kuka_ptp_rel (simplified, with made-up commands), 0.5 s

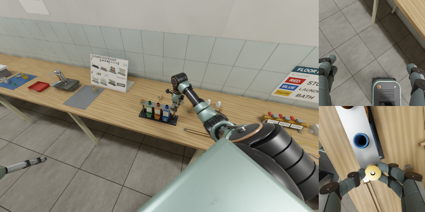R joints 22 34 83 32 -105 63, 511 -462 974, 2 -2 -100, 38 -92 2, 20, tips 0 -19 145, 12 18 146, -12 18 146. L joints 17 29 126 35 -112 110, 501 301 1124, 42 -6 -91, -2 -100 5, 126, tips 0 75 145, 12 -74 147, -12 -74 147. Torso joints 833. Base. Head -35 47. Camera 118 -46 1595, 55 -39 -73, -58 -82 0

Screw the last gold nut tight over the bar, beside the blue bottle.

R: PTP_REL {A1 1.64, A2 -1.11, A3 -1.90, A4 -1.87, A5 -1.33, A6 60.12}
R: GRIP(5.0)
